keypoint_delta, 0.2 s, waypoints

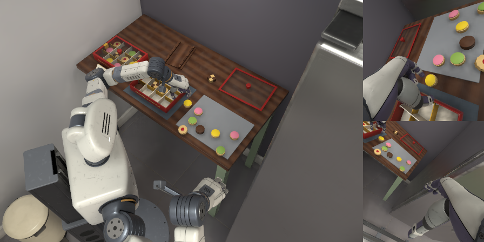R 53 903 312, 0 100 0, 58 0 81, 96, tips 15 -12 123, 21 106 124, 4 106 125, -13 107 122, -28 104 102. L -20 1158 906, -2 100 0, -99 -2 -11, 31, tips 15 -15 125, 15 -78 126, 6 -44 74, -10 -40 66, -22 -39 59. Base. Camera 1238, -1 83 55, 100 1 0

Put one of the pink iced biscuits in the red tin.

R500500500500500500500500500 L575516461499501500508500502t499500500i500501500m500500500r500500500l500500500 B500500500
